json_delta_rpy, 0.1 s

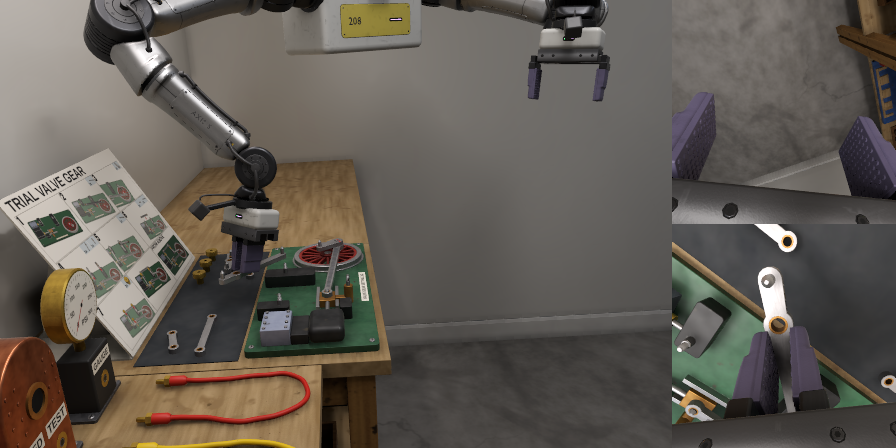R 283 -490 85, 6 -26 -96, -98 -21 0, 13. L 572 6 344, 2 -15 -99, -94 -35 3, 94. Base. Camera 1132 -890 450, -78 55 -31, 59 80 -6

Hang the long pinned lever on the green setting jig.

{"right": {"position": {"x": 18.1, "y": 4.5, "z": 0.1}, "rotation": {"roll": 0.0, "pitch": -0.1, "yaw": -8.9}, "grip": 0.00}}
